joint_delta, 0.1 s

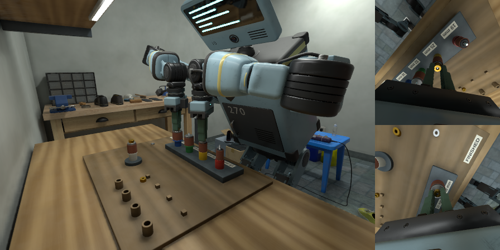R joints 150 30 -110 122 -71 74 141, 401 -103 110, 0 -1 -100, -83 -56 0, 16. L joints 124 25 -82 118 96 -97 -142, 400 59 110, 0 0 -100, 83 56 0, 16. Torso joints 351. Base. Camera 780 526 308, -55 -80 -25, -82 57 -3

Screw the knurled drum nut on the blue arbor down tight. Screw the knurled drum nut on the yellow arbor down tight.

R515493479498510485703511 L494499503500496497283511 T501 B500500500
